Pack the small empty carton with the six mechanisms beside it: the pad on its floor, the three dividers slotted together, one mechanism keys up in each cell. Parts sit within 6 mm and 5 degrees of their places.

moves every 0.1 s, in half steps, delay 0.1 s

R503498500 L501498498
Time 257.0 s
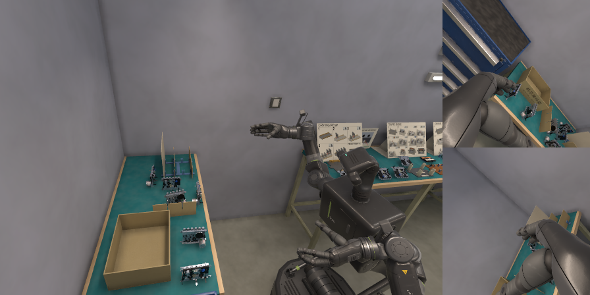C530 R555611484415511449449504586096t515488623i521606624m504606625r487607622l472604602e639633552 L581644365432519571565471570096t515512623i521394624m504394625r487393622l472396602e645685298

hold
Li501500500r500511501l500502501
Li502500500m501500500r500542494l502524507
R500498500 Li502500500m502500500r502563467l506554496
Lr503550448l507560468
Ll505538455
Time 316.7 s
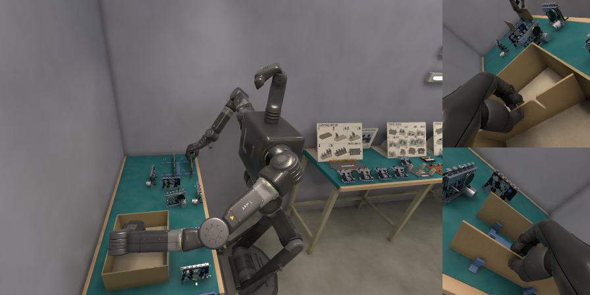C530 R465706558484599498403484482000t514540623i522551625m506552624r490543556l478542551e537605598 L431703399496598519507519402000t515457623i524447625m507446625r490459557l478459552e506649368

hold
hold
L501500498498492499500r500499499
L501502498497484498500
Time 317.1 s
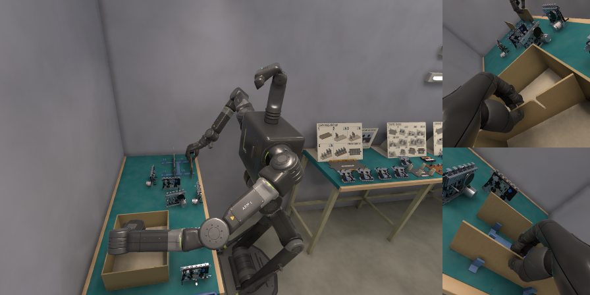C530 R465706558484599498403484482000t514540623i522551625m506552624r490543556l478542551e537605598 L431702399496598519508519402000t515457623i524447625m507446625r490458556l478458551e506649368

L501502498494478498500
L501502498494478498500
L501502498
L501504498498496499500
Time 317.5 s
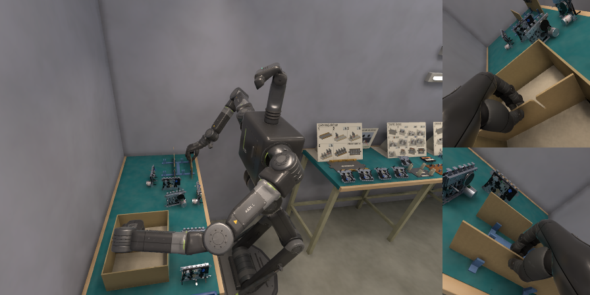C530 R465706558484599498403484482000t514540623i522552625m506552624r490543556l478542551e537605598 L431703399496599515522515404000t515457623i524447625m507446625r490457556l478458551e511652364

L500502500
L500504500
L501506498
Rt505537479i496481490m499479486 L501506498
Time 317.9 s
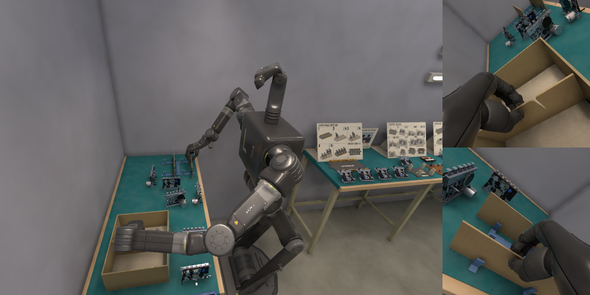C530 R465706558484599498403484482000t514540623i522551625m506552624r490543556l478542551e537605598 L431704399496599514522515404000t515457623i524447625m507446625r490457556l478458551e510652365

L501502498
L501502498
Ri495483491
hold
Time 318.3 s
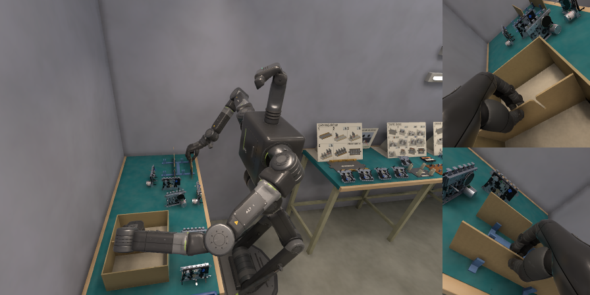C530 R465706558484599498403484482000t514540623i524551625m506552624r490543556l478542551e537605598 L431704399496599514522515404000t515457623i524447625m507446625r490457556l478458551e510652365

hold
Ri494486493 Lt503479490i497511495m499511494
Lt499500500i500501500m500501500
Ri495483491 Lt500501500i500499500m500499500
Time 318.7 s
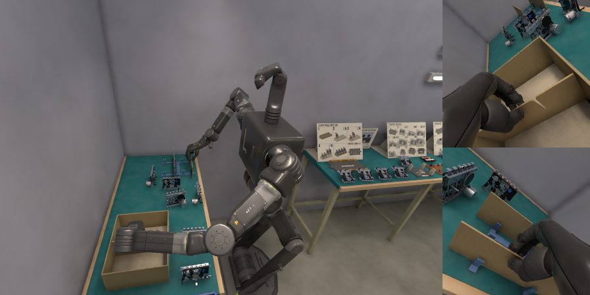C530 R465706558484599498403484482000t514540623i523552625m506552625r490543556l478542551e537605598 L431704399496599514522515404000t515458623i524446625m507446625r490457556l478458551e510652365

Ri496479488 Lt500501500i500498500m500498500
Li500498500
Ri496480489
Ri495484492
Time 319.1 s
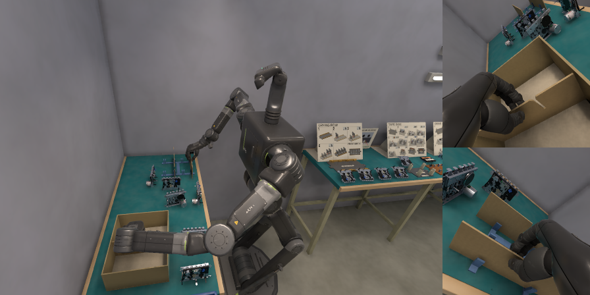C530 R465706558484599498403484482000t514540624i524551625m506552625r490543556l478542551e537605598 L431705399496599514522515404002t515460624i525444625m507443625r490457556l478458551e510652365

Lt500500499m499500500
hold
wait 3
Lt500505501i500496500m501496500r500501502l500501502
Lt500506501i499496500r500501504l500501503
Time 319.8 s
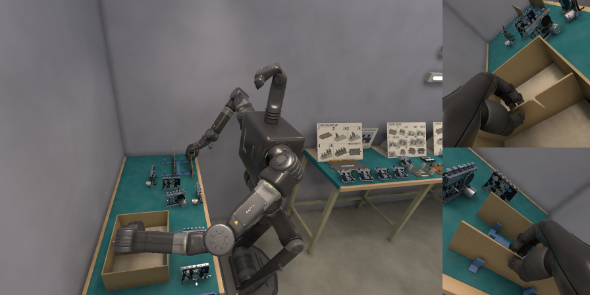C530 R465706558484599498403484482000t515540624i525551625m506552625r490543556l478542551e537605598 L431705399496599514522515404004t515461623i525443625m506442625r490458556l478459551e510652365

Lt500506501i499496500m500497500r500503505l501503504
Lr500501506l501501505
hold
Lm500499500r500499503l500500503
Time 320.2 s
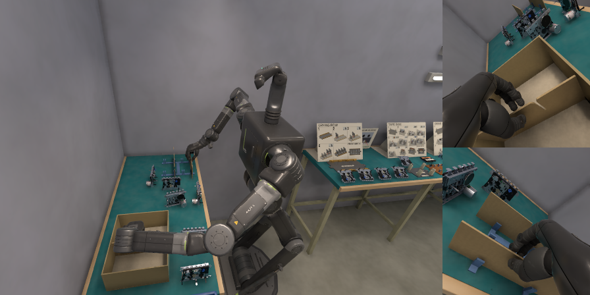C530 R465706558484599498403484482000t515540624i525551625m506552625r490543556l478542551e537605598 L431705399496599514522515404013t515467624i524439625m506439625r490460563l479461557e510652365

Lr500500502
Lr500500502l500500502
hold
Lt500498500i500503500m500502500r500500501
L501496498t501496499i500502499m500502499
L501494498t502482494i499509497m499508497r500500498l501500498
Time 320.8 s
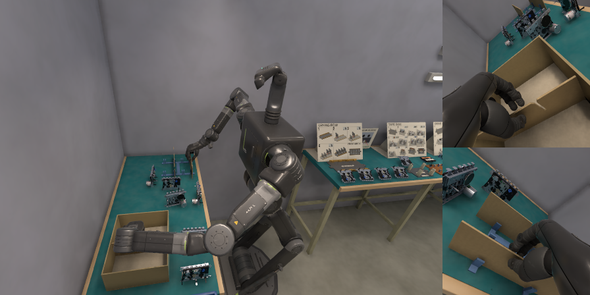C530 R465706558484599498403484482000t515540624i525551625m506552625r490543556l478542551e537605598 L431705399496599514522515404010t515466624i524441625m506440625r490459566l478461559e510652365

L501490498t500499500i500501500m500501500r500501500l501500500
L501490498t501489496i499506498m500505498r500500499l500500499
Lt502480491i498511496m500510495r500500497l500500498
Lt503478489i498512495m499511494
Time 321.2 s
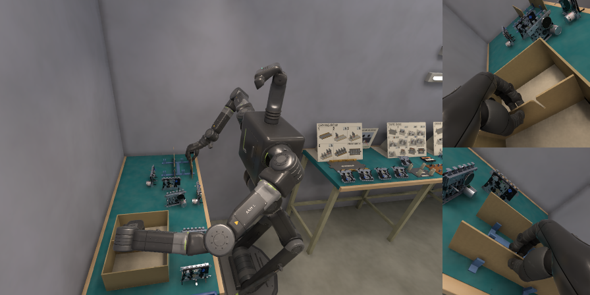C530 R465706558484599498403484482000t515540624i525551625m506552625r490543556l478542551e537605598 L431703399496599514522515404000t516457621i523445624m506444623r490460564l479461558e510652365

Lt502482492i498511496m499510496r500500497l501500498
Lt502486494i498509497m499508497r500500497l501499498
Rt506537478i494483491 Lt501489496i498507498m500506498l501499498
Lt501493498i499505499m500503499r500500497l500500498
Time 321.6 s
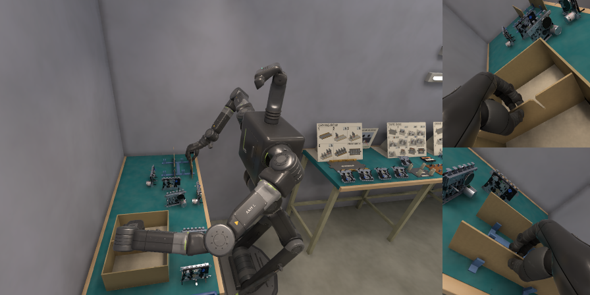C530 R465706558484599498403484482000t515540623i524551625m506552625r490543556l478542551e537605598 L431703399496599514522515404000t516458622i523445624m506444624r491460560l479460555e510652365

Ri494482490 Lt500497499i499503499m500502499l500500498
Rt506537479i495480489 L500500497503500500500t500501500i500501499m500500499r499499497l500500498
L501500496507502501500t500502500i500500499m500499500r499499499
Ri494482490 L502500497t500503501r499498500l500499500
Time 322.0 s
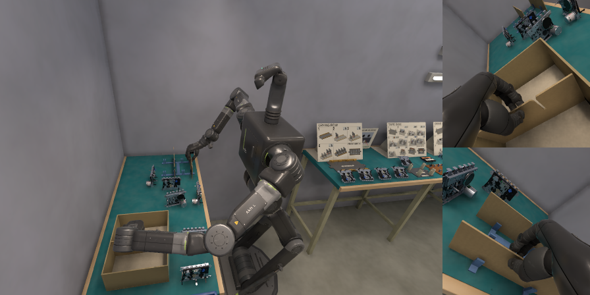C530 R465706558484599498403484482000t515540624i525551625m506552625r490543556l478542551e537605598 L431703399496599516522517404001t515460622i523444624m506443624r490459558l479460552e510652365

L502502497t500499500i500501500r500499501l500500501
L501504498t501494499i499503500m500503500
L501504498t501491497i499503499m500504498r500499499l500500499
Lt500495498m500503499
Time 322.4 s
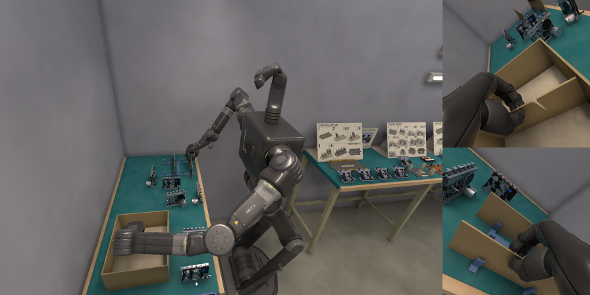C530 R465706558484599498403484482000t515540624i525551625m506552625r490543556l478542551e537605598 L431704399496598517521518404000t516459623i523445625m506444624r490458558l478459553e510652365

L501502498t500497499i500502499r500499498
Lt500500501i500501500m500501500r500500499
Lt500501500r500500501l501500501
Lt500501500i500500501r500501502
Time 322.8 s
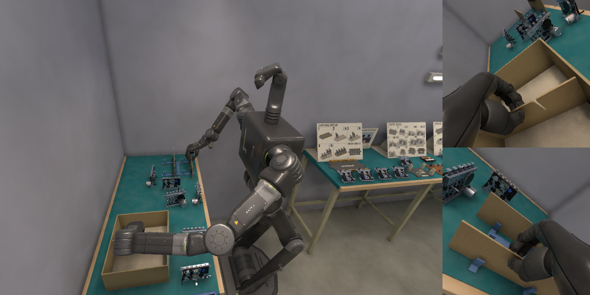C530 R465706558484599498403484482000t515540624i525551625m506552625r490543556l478542551e537605598 L431704399496598517521518404001t515460623i523445624m506444624r490457557l478459552e510652365

Lt500501500m500500501r500501503l501501502
L501498498t500501501r500501503l500501503
L501494498m500499500r500501503l500501503
L500494500498494499500t500501501i500498500r500501503
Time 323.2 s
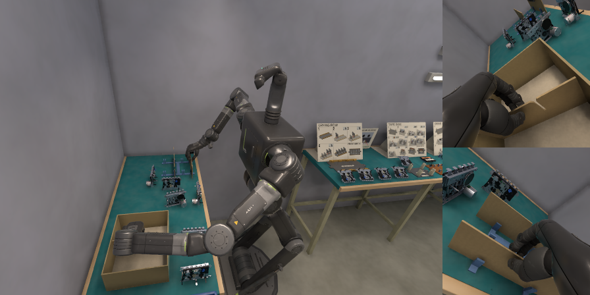C530 R465706558484599498403484482000t515540624i525551625m506552625r490543556l478542551e537605598 L431704399496598517521518404003t515462624i523445625m506443625r490459561l478460555e510652365

L502494501497488498500t500501500l501500502
L502498501r500500502
L501500498t500502500i501498500m500499501r500500502l500501502
L501502498r500500502l500500502
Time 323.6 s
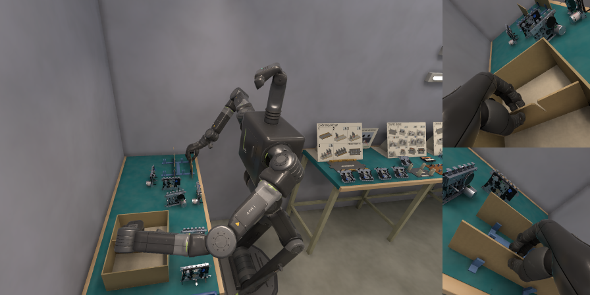C530 R465706558484599498403484482000t515540624i525551625m506552625r490543556l478542551e537605598 L431704399496599515526516405005t515463624i523443625m506443625r490459564l479461558e512653364

Lr500500502l500500502
hold
Lt500499500i500501500m500502500
L501498498500504500500t500495500i500505500m500506499
L500498497500508500500
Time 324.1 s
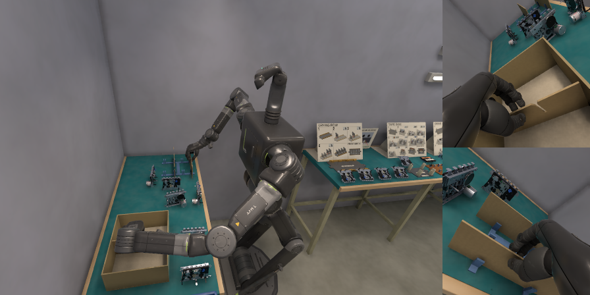C530 R465706558484599498403484482000t515540624i525551625m506552625r490543556l478542551e537605598 L431704399496599516526516405006t515464624i524442625m506443626r490459566l479461559e511653364

L498498499500508500500t500496500i500505500m500505500
Lt500497499i499502499m500501499
Lt502480491i497509496m499508495r500500499l500500499
Lt505465481i496516492m498515490r500500497l500500497
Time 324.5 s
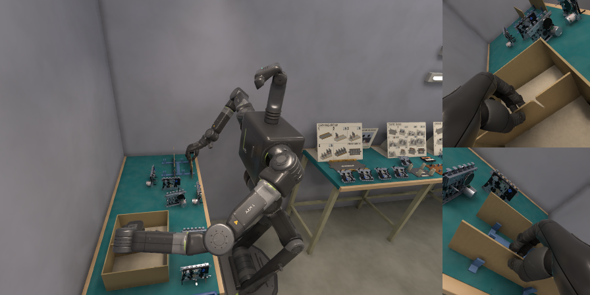C530 R465706558484599498403484482000t515540624i525551625m506552625r490543556l478542551e537605598 L431704399497599516522516404000t515461625i524446625m506447625r490459566l479461559e510652365

Lt507459474i495521489m498520487l501500497
Lt506461476r500500497
L501496498i493519490m497521487r500500497l501499498
L501492498i494520489l500500498
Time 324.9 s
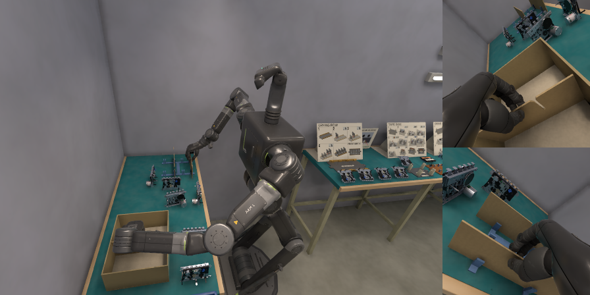C530 R465706558484599498403484482000t515540624i525551625m506552625r490543556l478542551e537605598 L431704399497599516522516404000t515458623i524447625m506447625r490459562l479461556e510652365

Rt506537478i493481490 Lr500500497l500500498
Ll500500498
Lt507461476i494520490r500499497l500499498
hold
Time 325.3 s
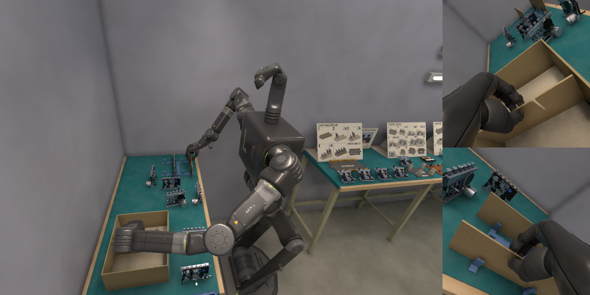C530 R465706558484599498403484482000t515540623i524551625m506552625r490543556l478542551e537605598 L431703399497599516522516404000t515458623i525447625m506447625r491460559l479460554e510652365

hold
L501502498r499499498l500499498
L501504498
L503506500
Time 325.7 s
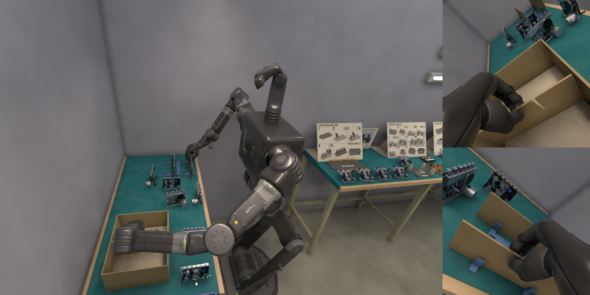C530 R465706558484599498403484482000t515540623i524551625m506552625r490543556l478542551e537605598 L431703399497599516522516404000t514458623i523447625m506447625r490458557l478459552e510652365

L501506498
Ri494480489
hold
hold
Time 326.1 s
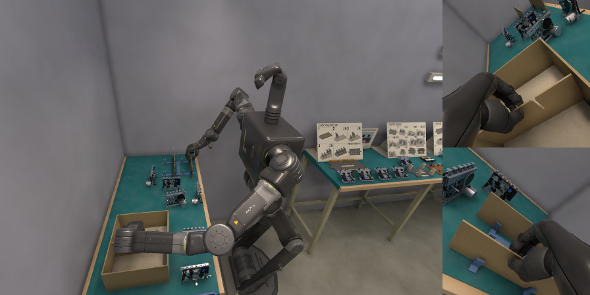C530 R465706558484599498403484482000t515540623i523552625m506552625r490543556l478542551e537605598 L431704399497599516522516404000t514458623i523447625m506447625r490458556l478459551e510652365

Lt503479490i498511495m499511494
Ri495479488 Lt500501500i500501500m500501500
Li500499500m500499500
Lt500501500i499498500m501498500
Lt500501500i500498500m500498500
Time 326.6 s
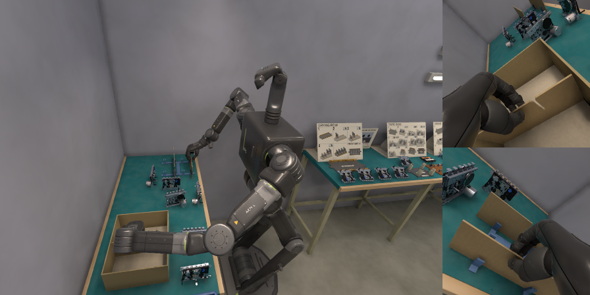C530 R465706558484599498403484482000t515540623i523551625m506552625r490543556l478542551e537605598 L431704399497599516522516404001t514461624i524446625m505445625r490458556l478459551e510652365

Li500498500m500498500
Lt500501500i500498500
hold
Lt500502500m501499500r500500503l500500503
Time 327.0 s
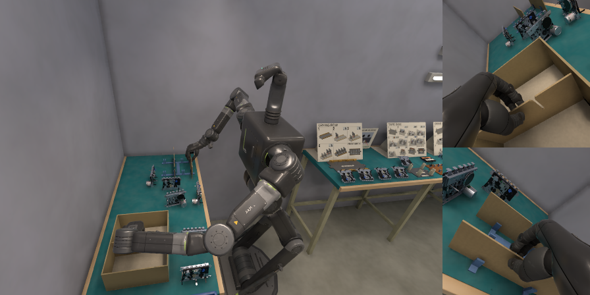C530 R465706558484599498403484482000t515540623i524551625m506552625r490543556l478542551e537605598 L431704399497599516522516404004t514462624i524443625m505443625r490458556l478459551e510652365

Lt501502500i500499500m501499500r500501503l500501503
Lr500502507l501502506
Lt501501501m500499500r500500504l500501504
Lr500500503l500500503
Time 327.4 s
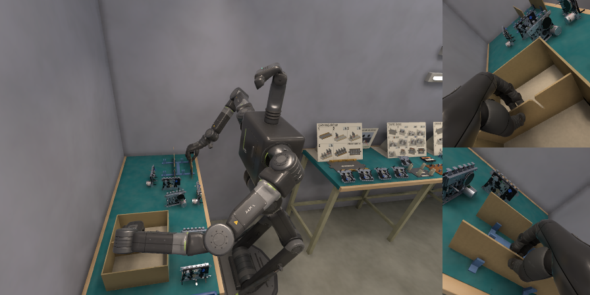C530 R465706558484599498403484482000t515540623i524551625m506552625r490543556l478542551e537605598 L431704399497599516522516404007t515464624i524442625m506442625r490460561l478460556e510652365

Lr500500502l500500502
Lr500500502
Lr500500502
Lr500500502l501500501
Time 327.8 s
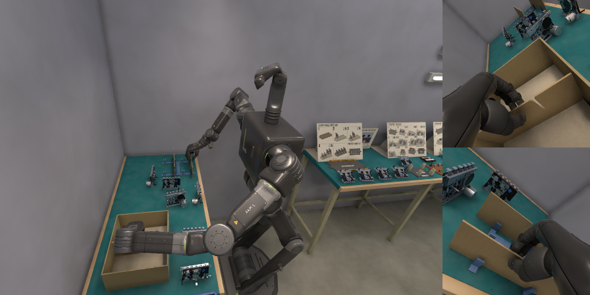C530 R465706558484599498403484482000t515540623i524551625m506552625r490543556l478542551e537605598 L431704399497599516522516404008t515464625i524442625m506442625r490459565l478460559e510652365

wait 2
L500496500
L502492501
L502490501
L501490498
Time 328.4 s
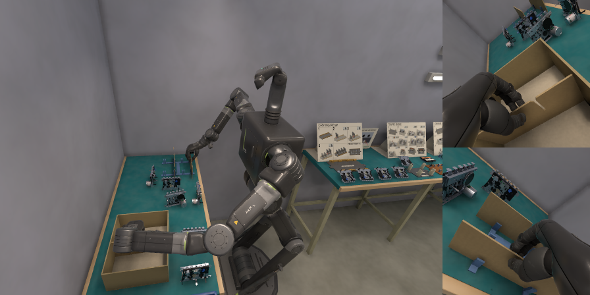C530 R465706558484599498403484482000t515540623i524551625m506552625r490543556l478542551e537605598 L431703400497599516522516404008t515464625i524442625m506442625r490459566l479460559e510652365

L501488498
L501488498
L501488498
L500490497
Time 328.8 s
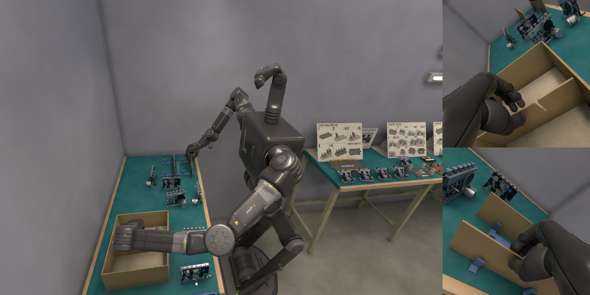C530 R465706558484599498403484482000t515540623i524551625m506552625r490543556l478542551e537605598 L431701400497599516522516404008t515464625i524442625m506442625r490459566l479460559e510651365

L500492497
hold
hold
hold
R501482498 L501496498t500505500i500495500m500495500
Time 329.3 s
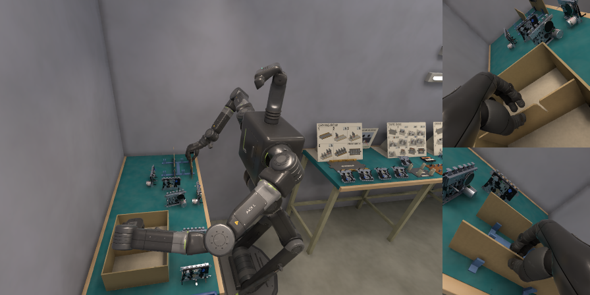C530 R465706558484599498403484482000t515540623i524551625m506552625r490543556l478542551e537605598 L431701400497599516522516404008t515464625i524442625m506442625r490459566l479460559e510651364

R501466498 L501488498t500511500i500489500m500489500
R501444498 L501466498t500513500i500487500m500487500
R501428498 L501444498
R501420498 L500434497506492492500
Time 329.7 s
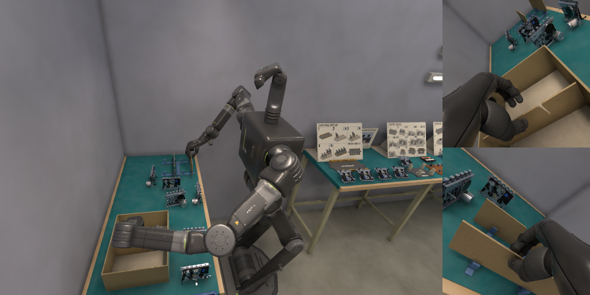C530 R465697558484599498403484482000t515540623i524551625m506552625r490543556l478542551e542599598 L431695400497599515522516404033t515477625i524429625m506429625r490459566l479460559e510650363

R501424498 L500440497514484486500
R500440497 L498448496519478479500
R500458497 L499458494520476478500
R500478497 L498462493520474478500
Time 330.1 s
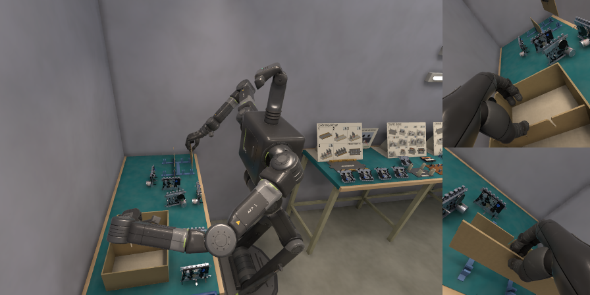C530 R465685558484599498403484482000t515540623i524551625m506552625r490543556l478542551e546590596 L431684400506596527537522410035t515478625i524428625m506428625r490459566l479460559e510647361

L499464494522474479500
R501496498 L499466494522474479500
L500468497522474479500
L501468496520474478500
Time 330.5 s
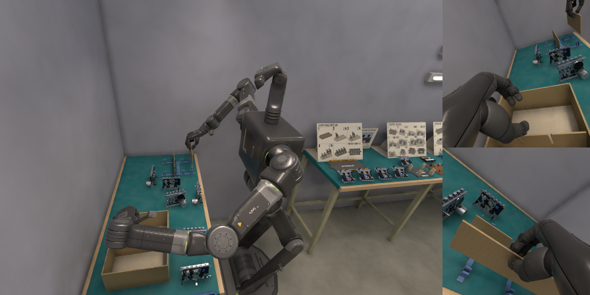C530 R465683558484599498403484482000t515540623i524551625m506552625r490543556l478542551e547589596 L431677400514590542556528422035t515478625i524428625m506428625r490459566l479460559e511648360

L502470497520474478500e515500484
L501470496522474479500
L502470497522474479500
L504472498522474479500
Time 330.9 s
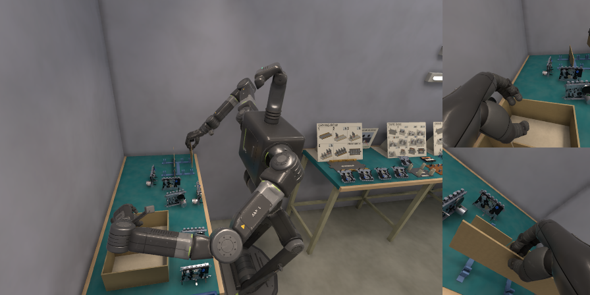C530 R465683558484599498403484482000t515540623i524551625m506552625r490543556l478542551e547589596 L431671400518580557573528438035t515478625i524428625m506428625r490459566l479460559e515648357

L506472499520474478500
L507472501520474478500
L508474499522474479500
L509476502522476479500
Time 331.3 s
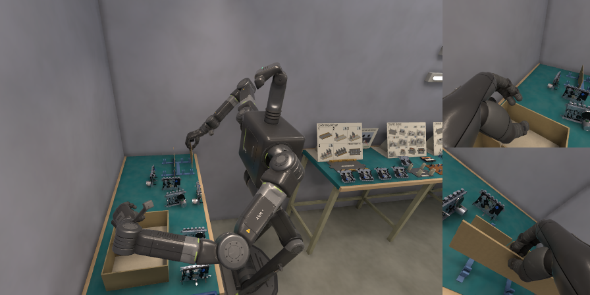C530 R465683558484599498403484482000t515540623i524551625m506552625r490543556l478542551e547589596 L432665401517568571587524457035t515478625i524428625m506428625r490459566l479460559e520651354

L510476503522476479500
L512476507522474479500
L517478508520474478500
L518482509521474476500
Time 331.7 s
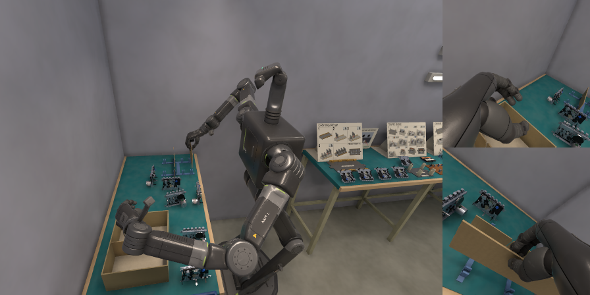C530 R465683558484599498403484482000t515540623i524551625m506552625r490543556l478542551e547589596 L434660403513555583596515476035t515478625i524428625m506428625r490459566l479460559e527653350

L520484510523474477500
L522488515522474479500
L522492515520474478500
L524496519520474478500e544498476
